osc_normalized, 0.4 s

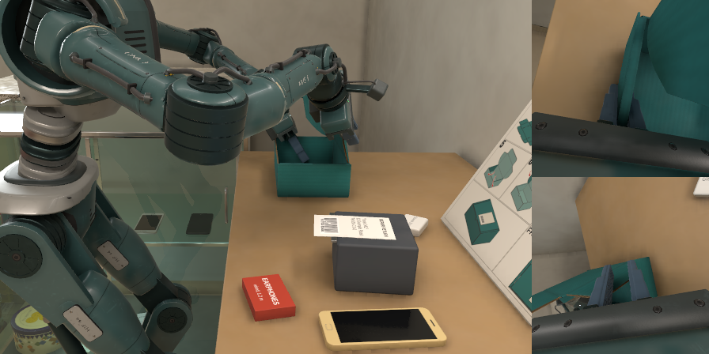R 524 -88 974, 49 56 -67, -8 -73 -68, 22. L 486 198 844, 53 -5 -85, -9 -100 0, 9. Base. Camera 260 -1001 1204, 10 94 -32, 99 -11 1

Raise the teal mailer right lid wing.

[-0.146, 0.288, -0.004, 0.000, 0.000, 0.000, 0.59, 0.000, 0.000, 0.000, 0.000, 0.000, 0.000, 0.89, 0.000, 0.000, 0.000]
